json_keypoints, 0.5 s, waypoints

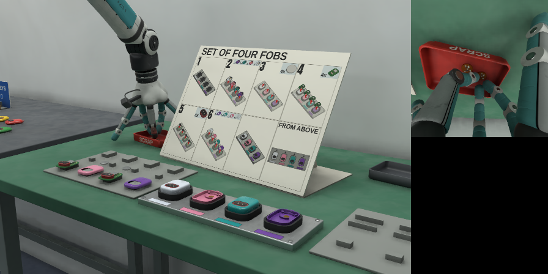R 790 -91 825, 17 -2 -98, 89 43 15, 11, tips 0 -14 146, 108 -35 133, 8 11 146, -8 11 146, -111 -36 131. Base. Camera -388 -700 1138, 90 35 -24, 36 -93 -1
{"arm": {"points": [769.5, -88.5, 943.6, 776.5, -97.6, 823.2, 804.2, -84.1, 827.8], "thumb": [0.0, -14.0, 146.3], "index": [108.2, -35.4, 133.4], "middle": [8.2, 10.8, 146.4], "ring": [-8.0, 10.5, 146.3], "little": [-111.2, -36.4, 130.7]}, "base": [0.0, 0.0, 0.000]}

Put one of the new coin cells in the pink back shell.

{"arm": {"points": [768.7, -88.6, 962.6, 774.7, -98.2, 842.0, 804.3, -83.7, 846.9], "thumb": [0.0, -14.4, 146.4], "index": [112.1, -36.3, 130.1], "middle": [8.5, 11.2, 146.5], "ring": [-8.6, 11.5, 146.6], "little": [-113.0, -36.8, 129.2]}, "base": [-0.2, 0.0, 0.000]}
